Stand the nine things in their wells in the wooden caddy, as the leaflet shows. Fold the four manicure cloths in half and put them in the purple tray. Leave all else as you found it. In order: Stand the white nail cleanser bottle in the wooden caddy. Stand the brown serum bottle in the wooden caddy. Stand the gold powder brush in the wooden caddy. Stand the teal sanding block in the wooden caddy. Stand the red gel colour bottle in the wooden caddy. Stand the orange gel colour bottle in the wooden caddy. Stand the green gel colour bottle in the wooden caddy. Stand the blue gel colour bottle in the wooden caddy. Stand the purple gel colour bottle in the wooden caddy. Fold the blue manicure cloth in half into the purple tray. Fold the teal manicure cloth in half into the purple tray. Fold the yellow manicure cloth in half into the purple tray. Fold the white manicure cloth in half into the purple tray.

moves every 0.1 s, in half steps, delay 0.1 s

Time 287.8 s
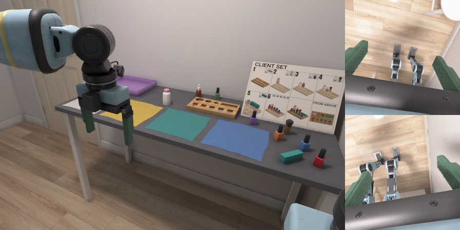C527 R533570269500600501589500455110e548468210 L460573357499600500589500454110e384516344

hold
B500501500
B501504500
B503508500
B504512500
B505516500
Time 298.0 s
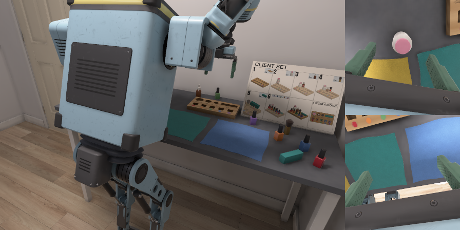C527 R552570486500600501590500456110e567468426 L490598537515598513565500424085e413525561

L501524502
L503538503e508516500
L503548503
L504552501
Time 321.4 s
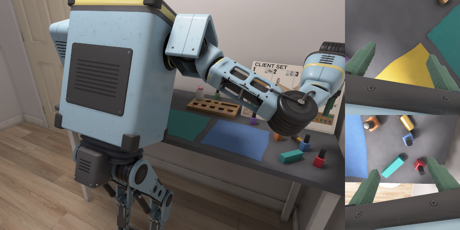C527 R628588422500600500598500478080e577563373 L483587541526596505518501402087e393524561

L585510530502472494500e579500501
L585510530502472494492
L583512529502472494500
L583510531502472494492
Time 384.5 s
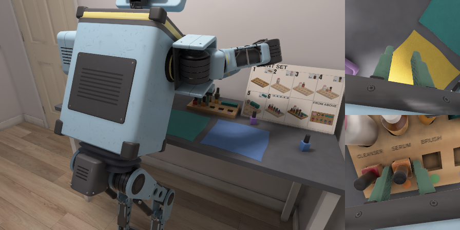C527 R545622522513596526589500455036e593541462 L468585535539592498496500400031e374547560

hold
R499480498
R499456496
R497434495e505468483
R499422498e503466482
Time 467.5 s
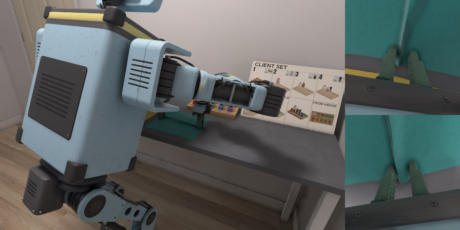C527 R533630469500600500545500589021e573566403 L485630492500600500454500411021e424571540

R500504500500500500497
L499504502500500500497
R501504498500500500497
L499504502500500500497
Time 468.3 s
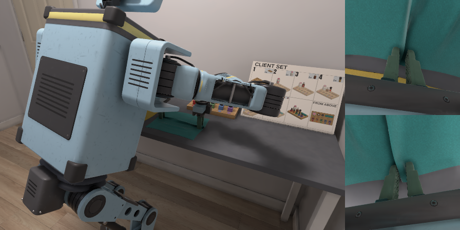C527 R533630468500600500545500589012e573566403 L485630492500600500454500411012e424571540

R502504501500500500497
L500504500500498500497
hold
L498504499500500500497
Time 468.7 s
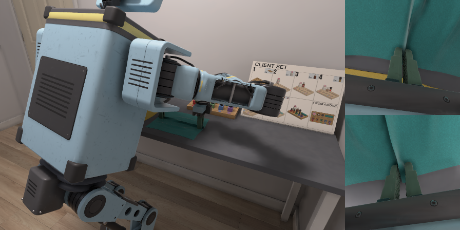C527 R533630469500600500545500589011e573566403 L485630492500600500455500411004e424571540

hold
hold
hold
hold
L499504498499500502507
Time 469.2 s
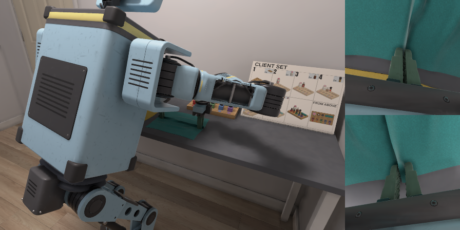C527 R533630469500600500545500589011e573566403 L485630493501600500455500411003e424571540

hold
hold
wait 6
R500504500500500500496 L498502499500500500492
R500502500
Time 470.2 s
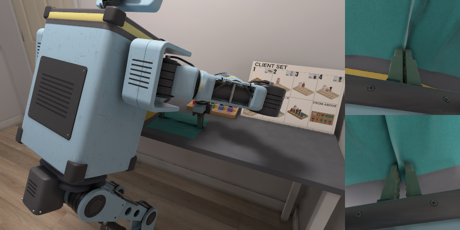C527 R533630469500600500545500589011e573566403 L485630492500600500455500411003e424571540

hold
R502500501500500500496 L498500499
hold
L500498500
R501494498 L500494500
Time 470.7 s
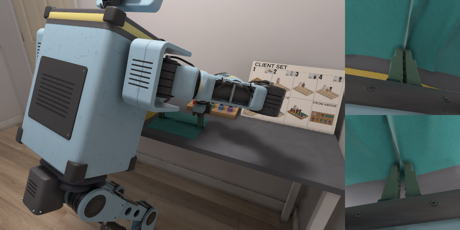C527 R534630469500600500545500589009e573566403 L485630492500600500455500411003e424571540

R501488498 L500488500
R500480500 L500480500
R500472500 L500470500
R500460500 L500460500
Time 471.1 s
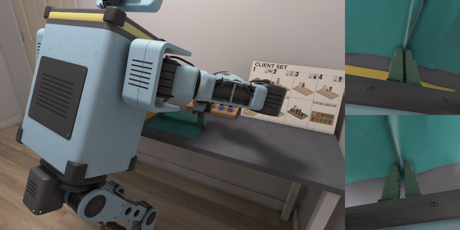C527 R534627468500600500545500589009e573565402 L485627492500600500455500411003e424569540

R500452500 L500454500
R500448500 L500446500
R502444501 L500442500
R500440500498500499500 L500440500
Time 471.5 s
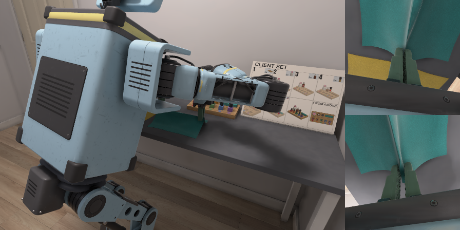C527 R534616468500600501545499589009e574560402 L485616492500600500455501411003e425563541

R500438500e504466507 L501438498e507460504
R500438500 L500436500
R502438501 L500436500
R502440501 L500440500
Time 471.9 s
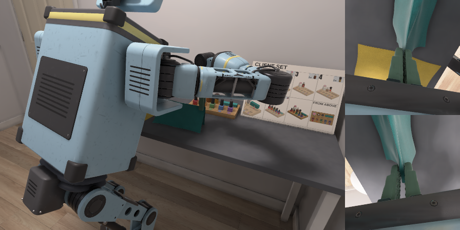C527 R534604468500600500545500589009e575554403 L485603492500600501455501411003e426556542

R500442500 L500442500
R500448500 L500448500e504454499
R500454500 L500454500e500440500
R500462500 L500460500e498456501
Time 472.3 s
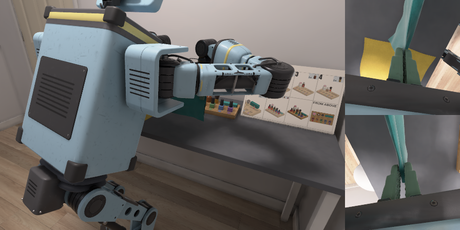C527 R534589468500600500545500589009e575547405 L485590492500600501455501411003e427545542

R500470500 L500470500e500478500
R500482500 L500484500e500490500
hold
L500500500
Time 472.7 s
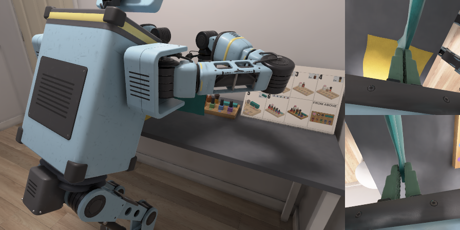C527 R533584468500600500545500589009e575546405 L485584492500600501455501411003e427541542

hold
hold
hold
hold
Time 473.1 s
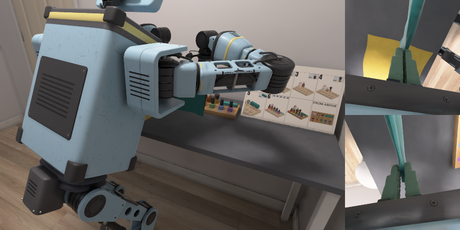C527 R533584468500600500545500589009e575546405 L485584492500600501455501411003e427541542

hold
hold
hold
hold
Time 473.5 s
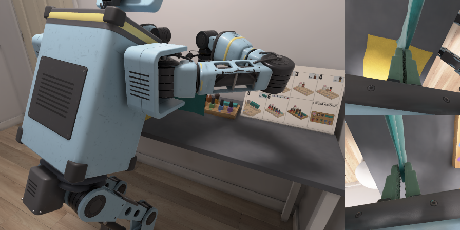C527 R533584468500600500545500589009e575546405 L485584492500600501455501411003e427541542

hold
hold
B502504504
B506509510
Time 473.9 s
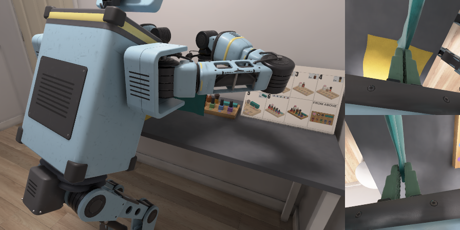C527 R533584468500600500545500589009e575546406 L485584492500600501455501411003e427541542

R499500504 B509515517
L498502506498500499500 B513521523
B516526529
R499500502500500500497 B518529534
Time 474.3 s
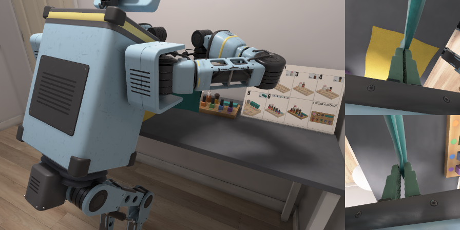C527 R528584479500600500541500591008e572546419 L479584501500600500459500409003e419542548

R499500502 B519532537
B520535539
R498500501501500498497 B521536541
B521536541
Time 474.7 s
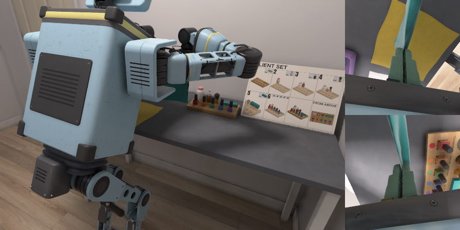C527 R512584508500600500529500596003e562546458 L460584523500600500471500404003e391542564

R500500500 B520534539
B519531536
B517528532
B514524527
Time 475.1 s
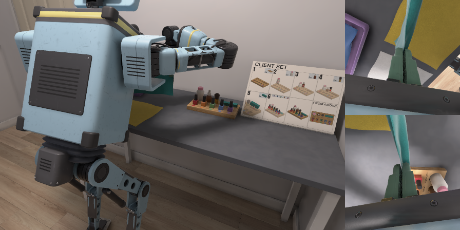C527 R493584533500600500518500598003e550546487 L440584542500600500482500402002e368542573

B511518521
B508512515
B504507508
hold
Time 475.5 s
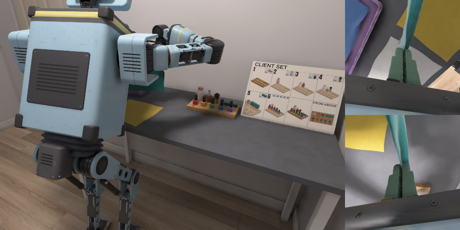C527 R483584544501600500512500599003e543546499 L429584550500600500488500401002e358542576

hold
hold
hold
hold
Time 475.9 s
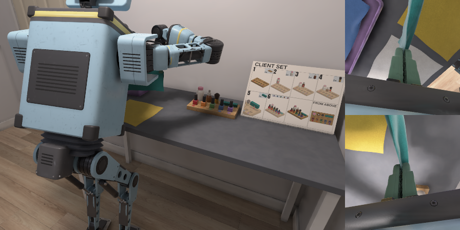C527 R483584544500600501512499599003e544546499 L430584549500600500488500401002e358542576

hold
hold
hold
hold
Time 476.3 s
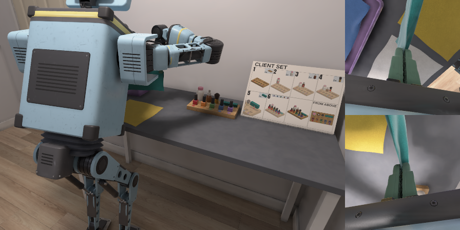C527 R483584544500600500512500599003e543546499 L429584550500600500488500401002e358542576

hold
hold
hold
hold
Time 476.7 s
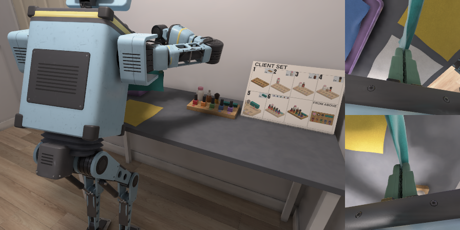C527 R483584544500600500512500599003e543546499 L429584550500600500488500401002e358542576

hold
hold
hold
hold
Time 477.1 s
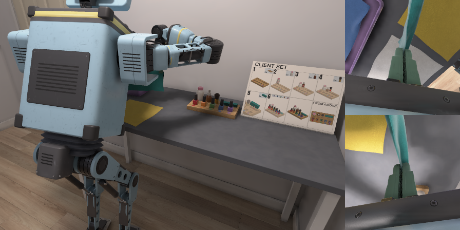C527 R483584544500600500512500599003e543546499 L429584550500600500488500401002e358542576

R494500515502500501500 L495500519502500501500
R487502532506502500500 L486500542506502500500
R477502552509506498500 L479500567509506498500
R472500563511508497500 L475500582511508497500
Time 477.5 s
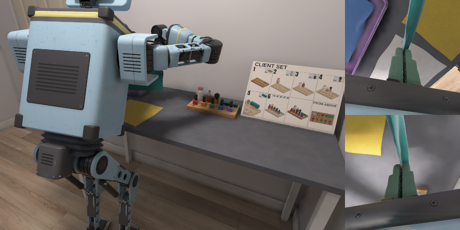C527 R482584547500600502513498599003e542546501 L428584554500600502487502401002e355542577

R471500569513510497500 L474500588513510497500
R471500567515512498500 L474500586515510498500
R474500565513510497500 L475500584513510497500
R474500565513510497500 L475500584513510497500e461496498
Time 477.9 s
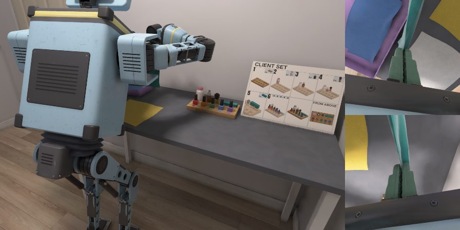C527 R475584561503599511520489597003e535546511 L423584572503599511480511403002e346542577

R472500565513510497500e465492538 L475500584513510497500e466494497
R472500565513510497500 L477500583513510497500
R474500563511510497500 L478500581511510497500
R475502562511510497500 L478502579511510497500
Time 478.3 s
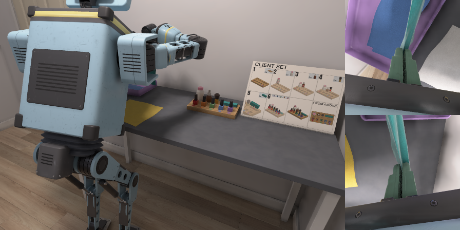C527 R469584576506598519527480594003e527545520 L417584591506598519473520406002e338542576

R473500559512510495500 L479500577511508497500
R473500559512510495500 L477500575511508497500
R475498560511508497500 L477498575511510497500
R476500558511508497500 L479498575511510497500
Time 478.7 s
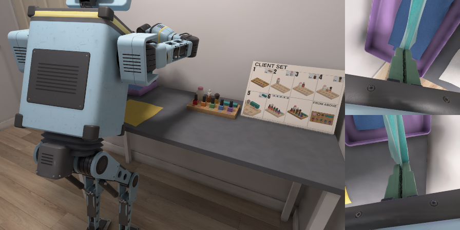C527 R463585589510596526533472590003e518545528 L413585608510596526467528410002e333543576

R476500558512508495500 L480500573511508497500e485500496
R476500556512510495500 L480502571512508495500e490500499
R477504554512510495500e454494525 L481504569512508495500e487506496
R478514550512508495500e457498521 L481514563512508495500e490512497
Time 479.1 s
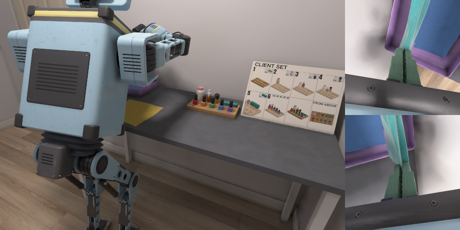C527 R457585603515593533539463585003e505544535 L408585626515593533461536415002e330545575

R486526537512506495500 L487528546514504495500
R493548519512504493500 L491548525512502495500
R498544508512500495500 L497542510512502495500
R500530500507500498500 L499530502507500496500
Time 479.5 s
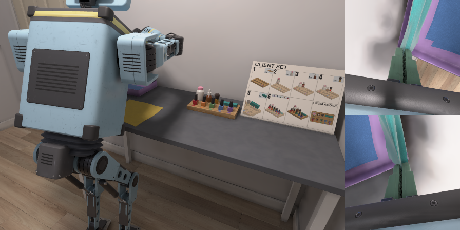C527 R454592610521589541540454579003e501547537 L406592634520589540460545420002e327549574

R502516499502500499500 L501516498
hold
L500502500
R502500499
